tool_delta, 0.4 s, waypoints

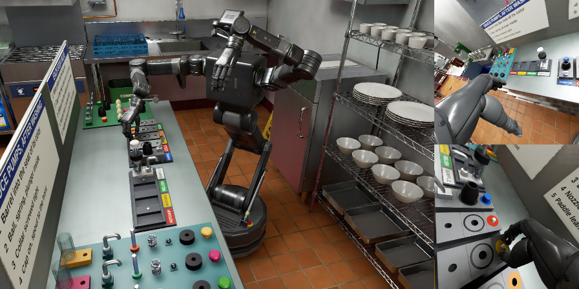R -390 749 1379, 1 100 -4, -51 -3 -86, 19, tips 15 30 124, 24 65 125, 6 64 125, -10 41 61, -22 40 55. L 27 431 1225, 0 100 0, 50 0 86, 96, tips 15 12 123, 21 -106 124, 4 -106 125, -13 -107 122, -28 -104 102. Base. Camera 1705, 1 50 87, 100 -2 0

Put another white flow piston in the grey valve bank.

R487487480500500500506t500496501i500500500m500502500r500499505l501499504 L500500500 B500500500
